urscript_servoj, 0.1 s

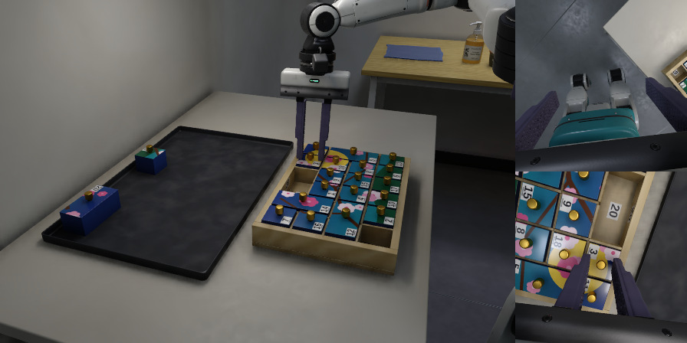R joints 79 137 -91 114 100 -76 -68, 127 -581 65, 9 8 -99, 69 -73 0, 32. L joints 137 4 -88 85 -44 98 -95, 301 -53 362, 0 0 -100, 0 -100 0, 128. Torso joints 365. Base. Camera 698 57 484, -50 -72 -48, -82 57 -1
servoj([1.3786, 2.3886, -1.5935, 1.9890, 1.7531, -1.3240, -1.1900]) # right
rq_move(191) # right
servoj([2.3883, 0.0633, -1.5403, 1.4785, -0.7595, 1.7030, -1.6535]) # left
rq_move(0) # left
set_torso([0.365])
set_base([0.000, 0.000, 0.0000])

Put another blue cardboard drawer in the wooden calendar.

servoj([1.3783, 2.3878, -1.5932, 1.9886, 1.7531, -1.3246, -1.1894]) # right
rq_move(186) # right
set_base([0.000, 0.000, -0.0003])
